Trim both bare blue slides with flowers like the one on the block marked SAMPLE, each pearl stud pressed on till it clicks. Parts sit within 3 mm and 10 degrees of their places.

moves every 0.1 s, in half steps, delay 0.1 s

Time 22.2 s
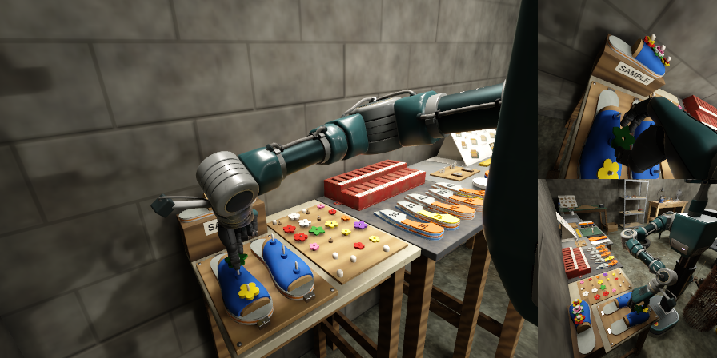C518 R476574359500600500486500599031t515523624i525570625m506569625r490543556l478542551e554517373

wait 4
R502500499
hold
hold
hold
R501502497
R498506496
R498510496e500520496
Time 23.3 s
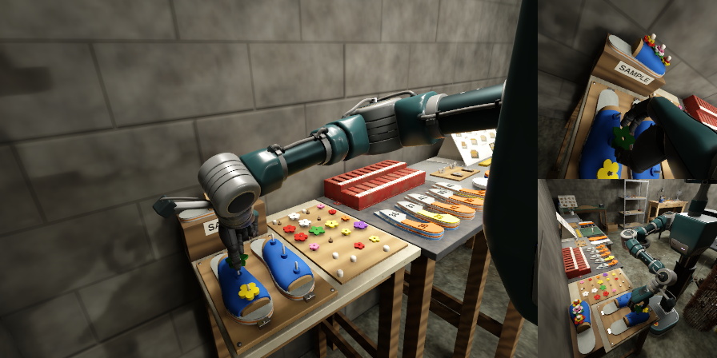C518 R476575360499600500486500599031t515523624i525570625m506569625r490543556l478542551e554517373

R498512496e502526495
R499512498
R500512500
R502512499
R502512499e503518497
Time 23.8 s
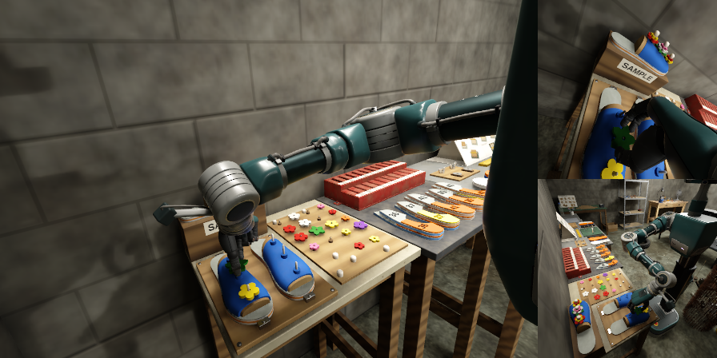C518 R476578359500600500486500599031t515523624i525570625m506569625r490543556l478542551e554521372

R501510497e502522495
R501512497
R501512497
R501510497
R501506497
